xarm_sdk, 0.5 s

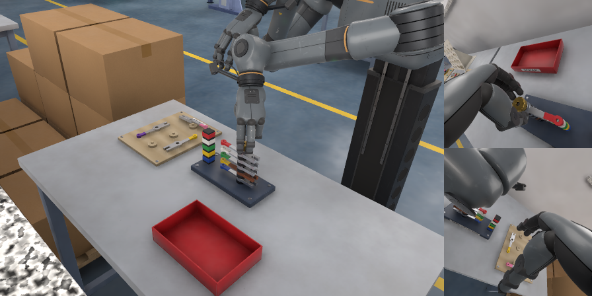R 457 -192 253, 0 0 -100, 100 0 0, 96, tips 17 -13 122, 29 106 123, 6 107 125, -18 107 121. L 606 1 134, 2 0 -100, -57 -82 -1, 33, tips 16 -21 123, 26 -70 124, 6 -71 123, -14 -42 56. Base. Camera 1122 574 619, -52 -66 -55, -79 61 2
right.set_servo_cartesian([457.1, -191.6, 252.9, -179.9, -0.1, 90.0])
right.set_gripper_position(850)
right.move_thumb(16.8, -12.7, 121.9)
right.move_index(29.1, 106.0, 123.5)
right.move_middle(5.6, 107.0, 124.6)
right.move_ring(-18.0, 106.8, 121.1)
left.set_servo_cartesian([606.2, 1.0, 133.6, -179.6, -0.8, -34.5])
left.set_gripper_position(289)
left.move_thumb(15.8, -21.4, 122.6)
left.move_index(25.7, -70.4, 124.5)
left.move_middle(5.6, -70.7, 123.3)
left.move_ring(-13.5, -42.4, 56.4)
base.move(0.0, 0.0, 0.0)

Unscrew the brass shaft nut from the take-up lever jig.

right.set_servo_cartesian([457.2, -191.7, 252.9, -179.9, 0.0, 90.0])
left.set_servo_cartesian([604.3, 2.9, 133.1, -179.7, -0.3, -98.6])
left.set_gripper_position(301)
left.move_thumb(16.8, -21.4, 123.6)
left.move_index(25.7, -72.3, 124.5)
left.move_middle(5.6, -71.3, 124.2)
left.move_ring(-13.3, -40.4, 65.7)
